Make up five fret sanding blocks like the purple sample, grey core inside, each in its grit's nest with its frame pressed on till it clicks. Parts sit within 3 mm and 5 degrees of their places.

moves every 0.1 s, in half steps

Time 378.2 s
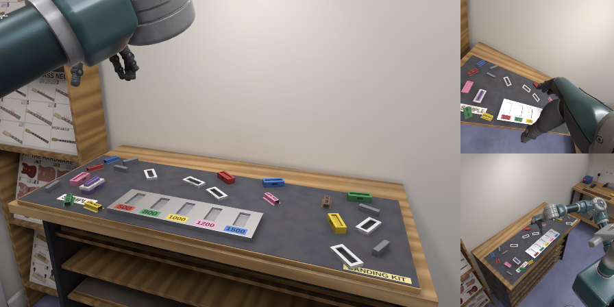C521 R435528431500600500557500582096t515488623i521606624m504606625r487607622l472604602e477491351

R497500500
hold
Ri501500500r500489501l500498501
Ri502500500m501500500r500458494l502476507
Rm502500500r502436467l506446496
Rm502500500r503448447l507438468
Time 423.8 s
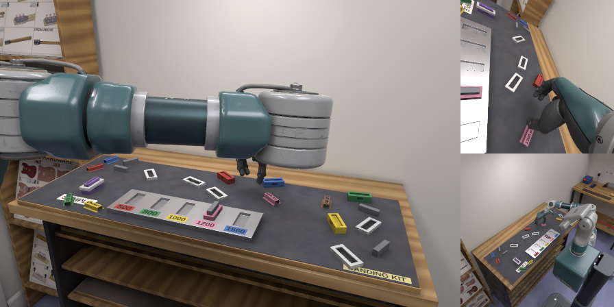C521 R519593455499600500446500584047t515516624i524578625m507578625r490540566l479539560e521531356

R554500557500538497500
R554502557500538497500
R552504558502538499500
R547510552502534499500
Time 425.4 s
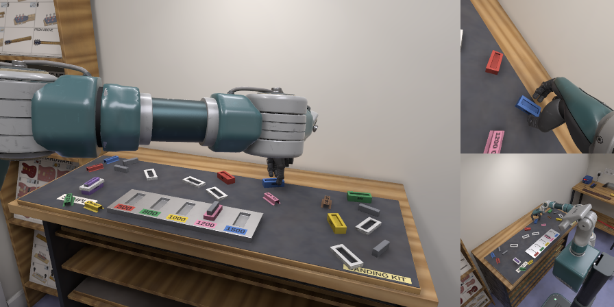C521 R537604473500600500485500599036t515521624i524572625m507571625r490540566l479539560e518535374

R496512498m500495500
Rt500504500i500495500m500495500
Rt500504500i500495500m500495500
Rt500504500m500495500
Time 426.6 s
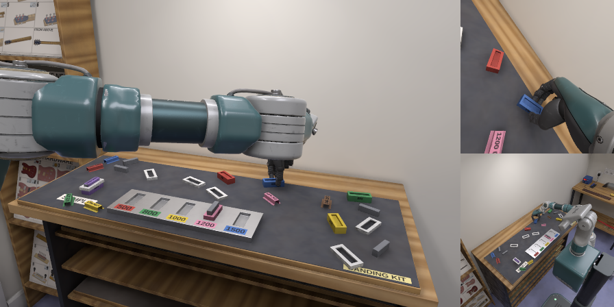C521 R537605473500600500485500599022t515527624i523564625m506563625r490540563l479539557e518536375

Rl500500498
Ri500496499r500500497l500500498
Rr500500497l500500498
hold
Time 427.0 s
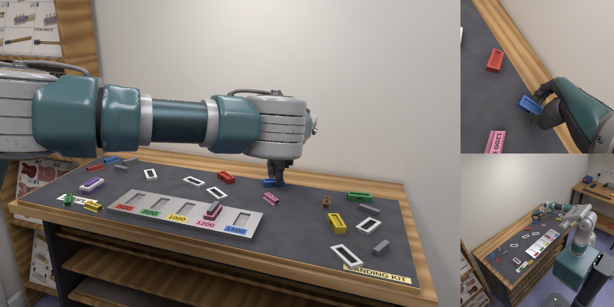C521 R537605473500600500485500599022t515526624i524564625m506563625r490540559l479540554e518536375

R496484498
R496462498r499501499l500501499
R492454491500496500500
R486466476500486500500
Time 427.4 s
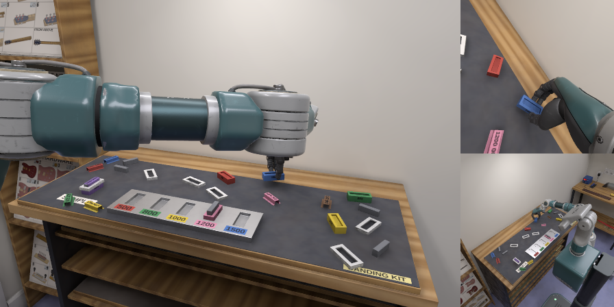C521 R536599472500600500483500599022t515526624i524564625m506563625r490541558l478541553e518534373

R476482455500474500500r500501499l500501499
R464492434500462500500
R456492420500452500500e510496443
R450494409500446500500e509494441
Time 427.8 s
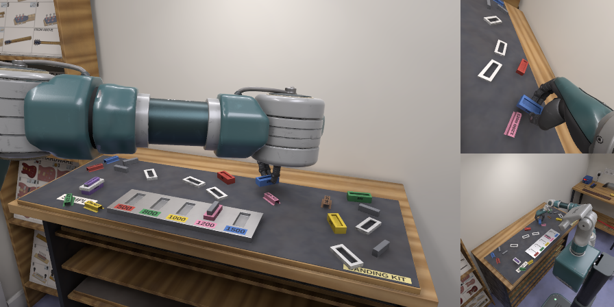C521 R529597458501600500456500590022t515526624i524564625m506563625r490542557l478542552e521533363

R447496406500442500500e506498444
R448498403498440501500e503496443
R448500403498440501500
R446502405498442501500
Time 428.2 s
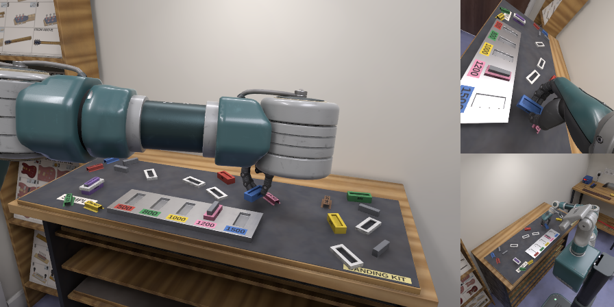C521 R519597439501600500423500564022t515526624i524564625m506563625r490542557l478542552e522532350

R450504409498446501500
R455506418498450501500
R464508436498460501500
R474512459498472501500
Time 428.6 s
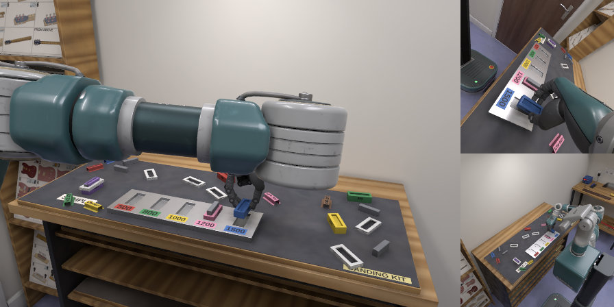C521 R511598424501600500407500536022t515526624i524564625m506563625r490542557l478542552e521531341

R486512476498484501500
hold
hold
hold
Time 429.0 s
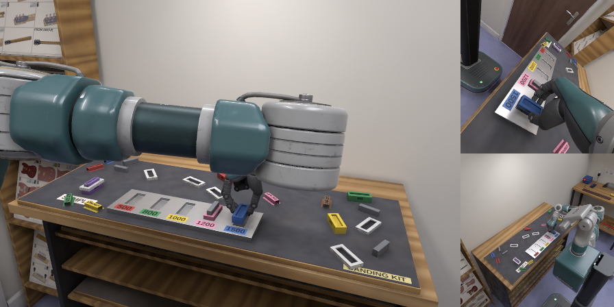C521 R510600422500600500405500531022t515526624i524564625m506563625r490542557l478542552e521531341

R498502501493498503500
R500506503486496509500
R500512503
R498512501
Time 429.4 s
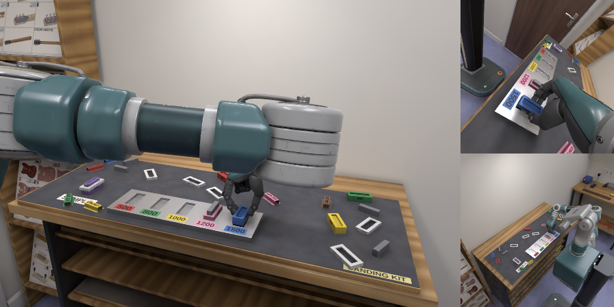C521 R510602422496600494405498530022t515526624i524564625m506563625r490542557l478542552e521533345

R500506503
R501502507
R498504504504500499500
R496506498507500497500
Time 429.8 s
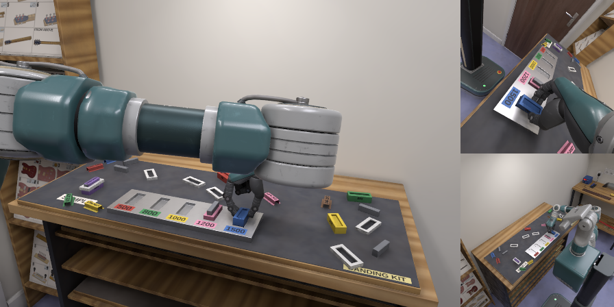C521 R511603423496600495405498530022t516526624i524563625m506563625r490542557l478542552e521533346

R496504495507500497500
hold
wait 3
Rt500504499i500498499m500498499
R497498497t501500500i500499500m500499500
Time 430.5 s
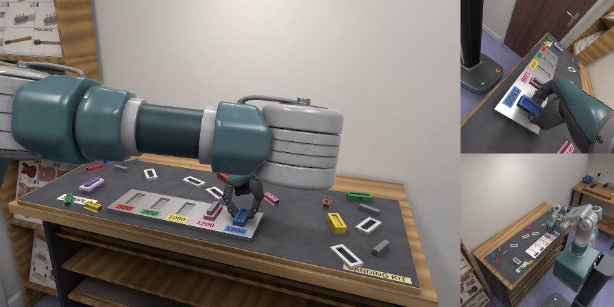C521 R510603423498600498405498530022t516526624i524564625m506563625r490542557l478542552e521533344

Rt500499500i500501500m500501500
Rt500499500i500502500m500502500
R496496498t500498500i500503500m500503500
R496490498t500497500i500503500m500503500
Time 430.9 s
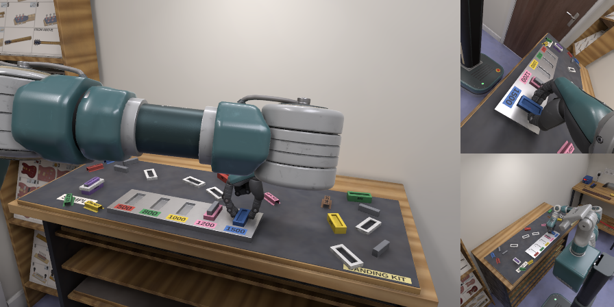C521 R510603422497600498405498530026t516524624i524566625m506565625r490542557l478542552e521533344

R497468500503500497500t500494500i500508500m500508500r500500502l500499502
R496446501505502493500t499496500r500500504l501497503
R483454511503508495500t499499500r500499503l501498504
R466476522502516499500m500502500l500500502
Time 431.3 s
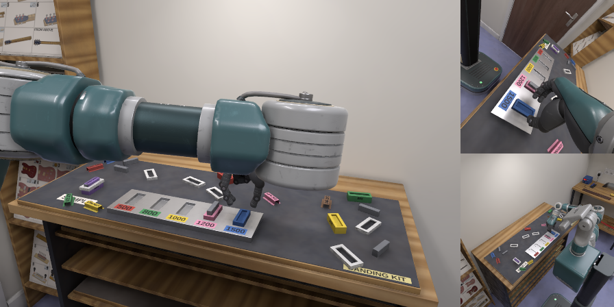C521 R509595423500600500405500532038t515519624i524573625m506572625r490541561l479539555e521531341

R444494542500528500500t500501500r500500502l500500502
R426496558500538500500r500500502l500500502e502498519
R412494566500546500500e503494526
R404492570500550500500r500500502l500500502e502498534
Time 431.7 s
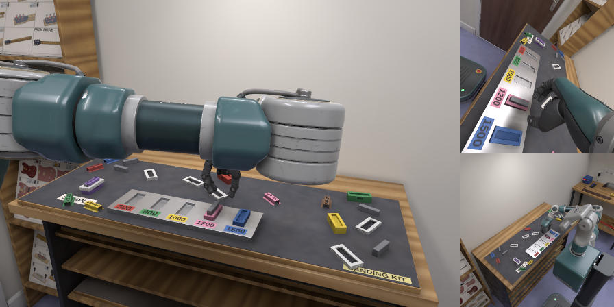C521 R496594435500600499416501555038t515520624i524573625m506573625r490541563l478539557e521531345

R403496571500552500500r500500502
R401496572502552499500r500500502l501500502
R403496574503552500500r500500502
R403496574503552500500
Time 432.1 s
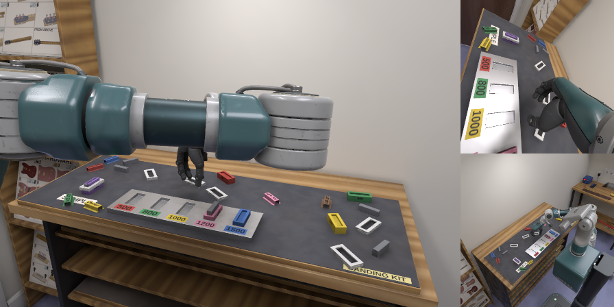C521 R476593450500600499442501581038t515520624i524573625m506573625r490541565l479539559e521532357

R401498572503552500500r500499501
R400500573502550499500
R401500575502552499500
R403500574502552499500e452522621
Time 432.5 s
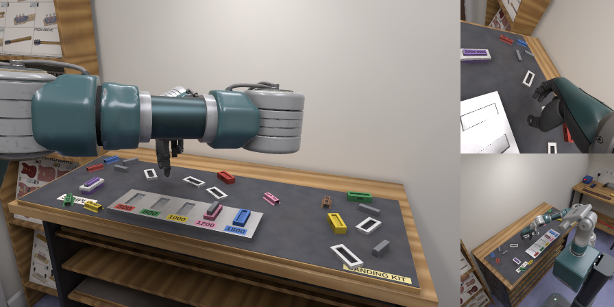C521 R456593465500600499474501597038t515520624i524573625m506573625r490540566l479539560e516535380

R403500574503552500500e436522624
R403500574502552499500e421520625
R403502574502552499500e406522622
R404504572502552499500e396518613
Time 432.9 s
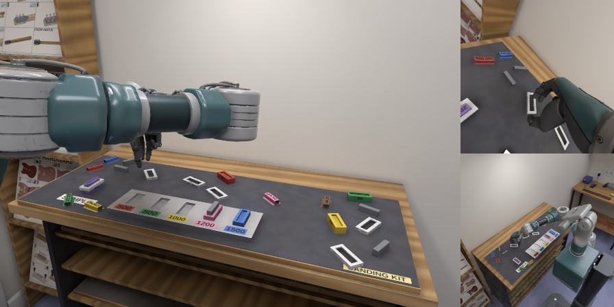C521 R437594481499600499511501599038t515520624i524573625m506573625r490540566l479539560e500539406

R413510565502546499500e396516594
R425518553502540499500
R448526537502528499500
R465526523502518499500
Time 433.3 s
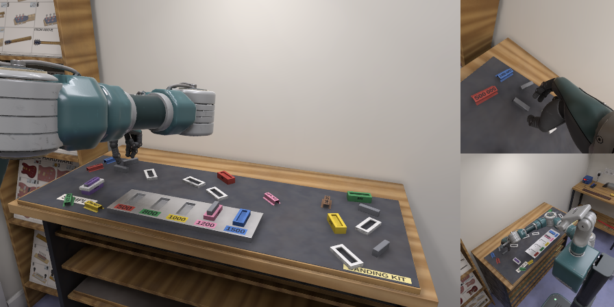C521 R421597493500600500539500592038t515520624i524573625m506573625r490540566l479539560e480543422

R485516510
R494506502
R499500498500500500500
hold
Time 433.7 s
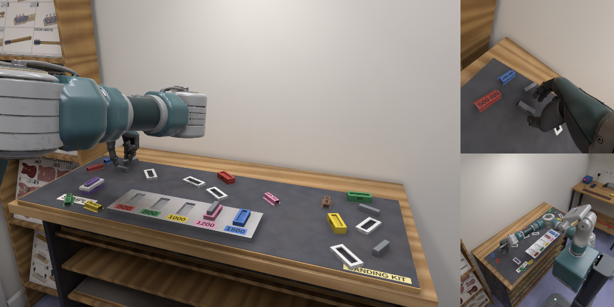C521 R420600494500600500542500591038t515520624i524573625m506573625r490540566l479539560e477544423

R499502498t500503500i500498500m500497500
R498512501t500505500i500495500m500495500
R501524502t500505500m500495500
R498528501t500505500i500495500m500494500
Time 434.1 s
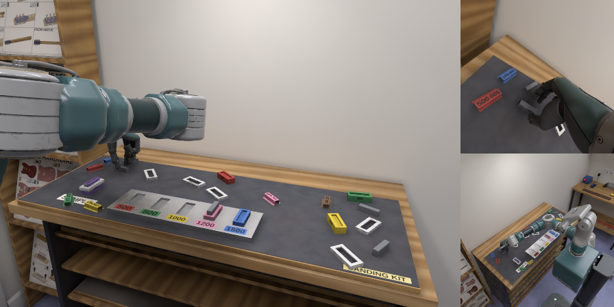C521 R420603494500600500542500591029t515525624i524569625m506568626r490540566l479539560e477546423

R497524500t500504500i500495500m500494500
R496514498t500504500i500495500m500494500
R499506498t500504500i500495500m500494500
R499500498t500504500i500495500m500494500
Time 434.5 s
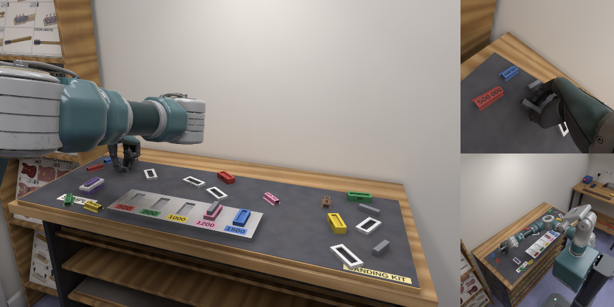C521 R420606494500600500542500591017t515530625i524563625m506561626r490540566l479539560e477548422

Rt500504500i500495500m500494500
Rt500505500i500495500m500494500
Rt500505500i500495500m500494500
Rt499500500i500495500m500499499
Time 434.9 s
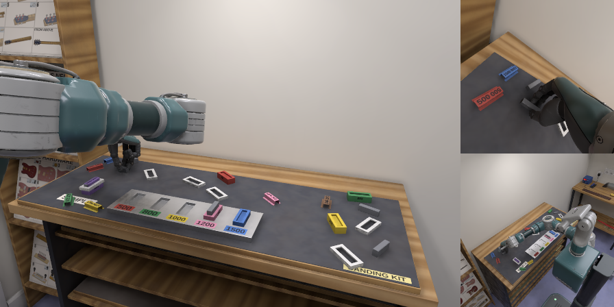C521 R420606494500600500542500591009t516533625i524558626m507556627r490540566l479539560e477548422

Ri500494500
Rt500506498i499498499m500496498
Rt501512497i499499499m499494498r500500497l500500498
hold
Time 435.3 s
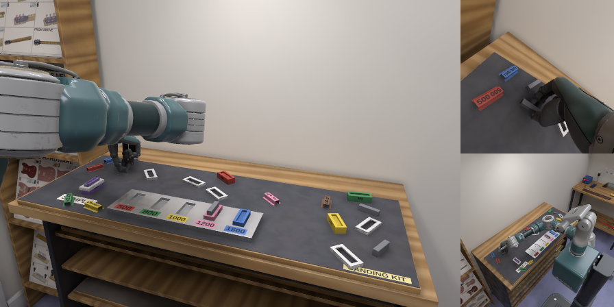C521 R420606494500600500542500591008t515533625i524557626m506555626r490540565l479539559e477548422

Ri499498499r500500497l501500497
Ri499496499m500494498r500500497l501500497
R499500498t500509498r500500497
hold
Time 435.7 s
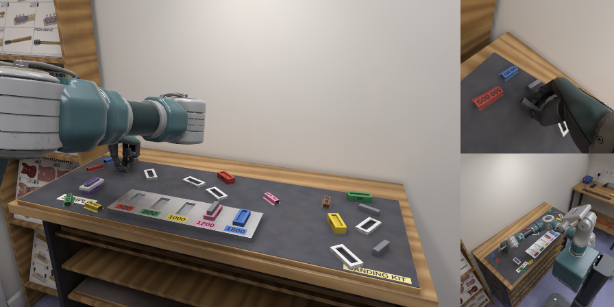C521 R420606494500600500542500591008t515533625i524557626m507555626r490540561l479539555e477548422

Ri499496498r500500497l500500498
hold
hold
R499474498r500501499l500501499e503482503
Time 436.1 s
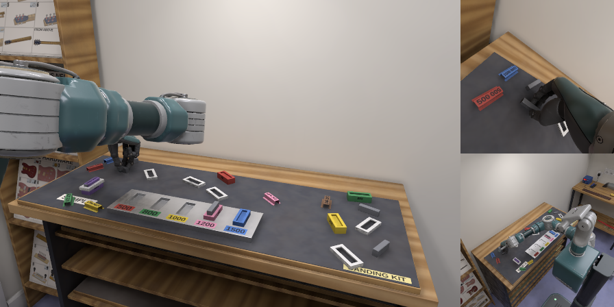C521 R420606494500600500542500591008t515533625i523557625m507555626r490540559l479539554e477548422

R500446497500498500500e508468504
R511436488500492500500e528462493
R527448473500484500500i500497499r499501499l500501499e548472477
R552466456500472500500e576480451
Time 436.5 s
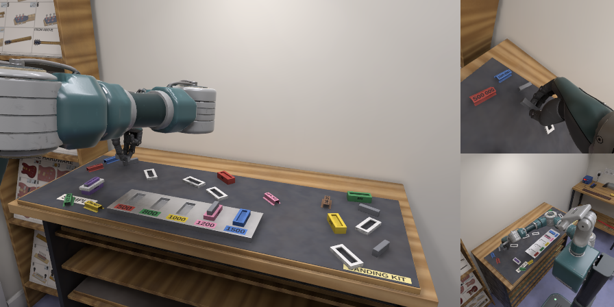C521 R424594491500600500535500594008t515533625i524557625m507555626r490541558l479541553e482541421

R570484441500462500500e596486428
R583494431500454500500
R589496426499452498500
R591496424499450498500
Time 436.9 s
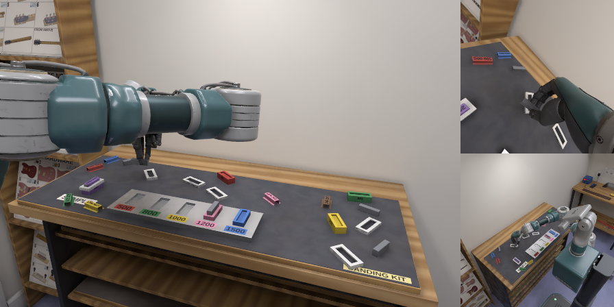C521 R442593477501600500503500600008t515533625i524557625m507555626r490541558l478541552e503538402

R589498423500450500500e579474375
R589498423498450501500e568474368
R591498424498450501500e554474369
R591500424498448501500
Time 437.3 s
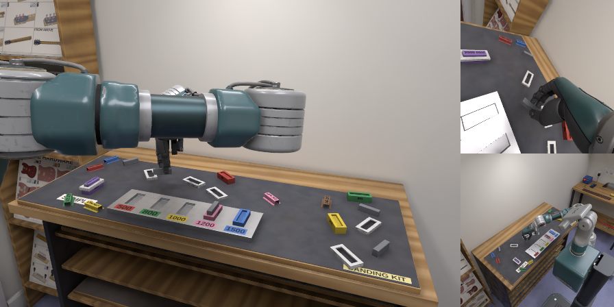C521 R461592461500600500467500594008t515533625i524557625m507555626r490541558l478541552e518534376

R592500426500450500500
R592500426500450500500
R592500426499450498500
R591502424497448500500m499493496r500501500
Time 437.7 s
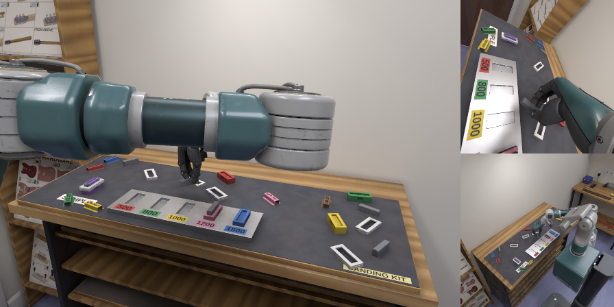C521 R481592445501600501436500577008t515533625i524557625m507555626r490541558l478541552e522531353

R591504424498448501500
R592504423498448501500
R591504424497450500500
R581508432497454500500
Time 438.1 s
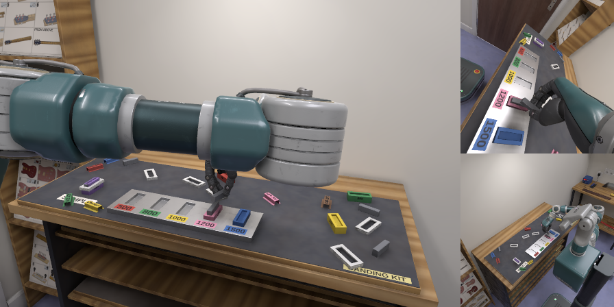C521 R500593429500600501413500549008t516533625i524557625m506554625r490542558l478541552e521530342

R569512442498460501500
R547520457497470500500
R530524473497482500500m500495498
R513518487499492498500
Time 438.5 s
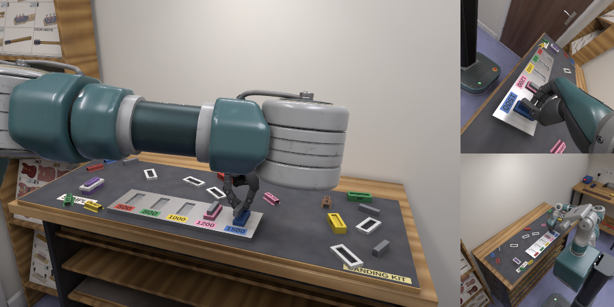C521 R510597422499600500405499533008t516533625i524557625m506555626r490542558l478541552e521530340

hold
R497500497499498498500
hold
hold
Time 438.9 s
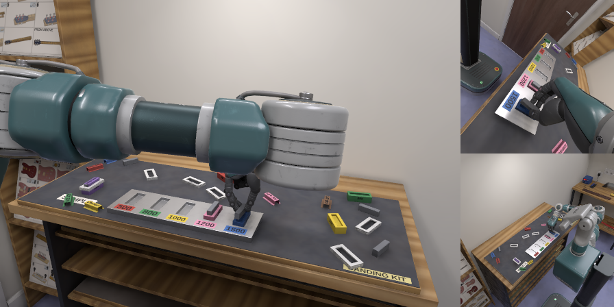C521 R510598421500600500405500532008t516533625i524557625m506555626r490542558l478541552e521531340

R498502504492490506500
R501506507487480513500e505506557
R499510508490482510500
R498508504
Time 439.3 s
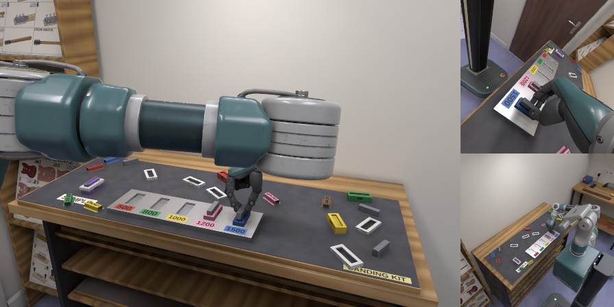C521 R510599423494600494402496522008t516533625i524557625m506555626r490542558l478541552e522531348

R497506500
R500504503503500497500
R500506503507500497500
R496506498512500496500
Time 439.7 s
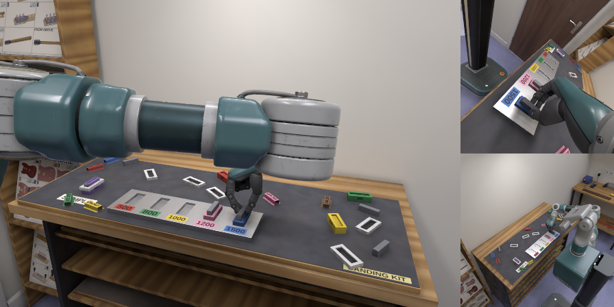C521 R511601423496600497402496522008t516533625i524557625m506554626r490542558l478541552e521532348

hold
R496502498504500499500t498510497i499498499
hold
hold
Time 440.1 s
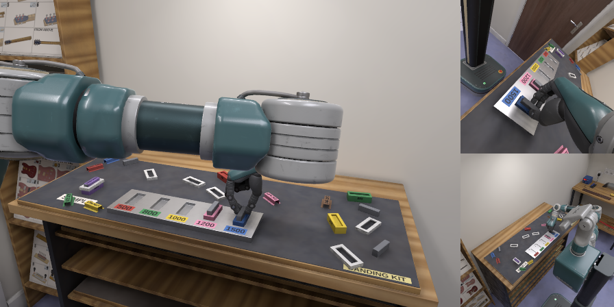C521 R510601423497600500402497521008t516533625i524557625m506555626r490542558l478541552e521531346

R496500498t499507498i500498500m500496498
Rt500502499i500499500m500498499
Rt500499500i500501500m500501500
R496498498t500499500m500501500
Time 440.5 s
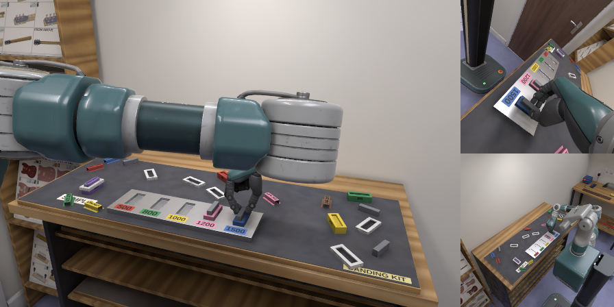C521 R510601423497600500402497521010t516532625i524558625m507555626r490542558l478541552e521531346

Rt500498500i500502500m500502500
R496494498t500498500i500503500m500503500
R497476500499500496500t500495500i500506500m500507500r500500501l500500501
R497462503501502492500t500491500i500511500m500513500r500500503l500500503
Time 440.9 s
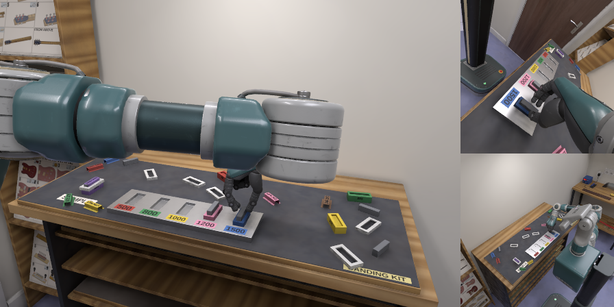C521 R510598423498600500402498521018t516528625i524562625m507560626r490542558l478541553e521531345

R496468508501510494500t499488499i500515500m500517499r500499504
R494482515500520497500t499489499i500514500m500515499r500500504l501498505
R494492528500536500500r500500503
R493494539500548500500r500500502
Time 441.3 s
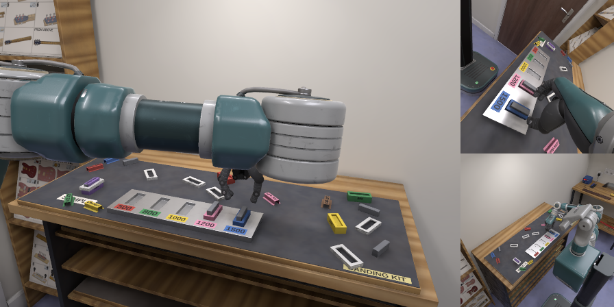C521 R510595428500600500408500540046t515516624i524578625m507577625r490542563l479539558e521530343

R491496546500556500500r500500502l500500502
R489494550500560500500r500500502
R489494550502564499500l500500501
R489496550502564499500r500499501
